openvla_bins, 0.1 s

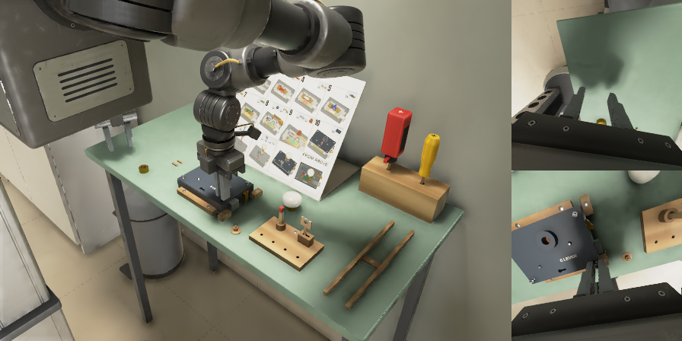R -75 50 973, 1 82 57, 68 42 -61, 8. L -376 -74 1181, 1 82 57, 89 -27 38, 41. Base. Camera 659, 0 -82 -57

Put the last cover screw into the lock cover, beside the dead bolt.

127 128 129 128 128 128 0 128 128 128 128 128 128 96 128 128 128
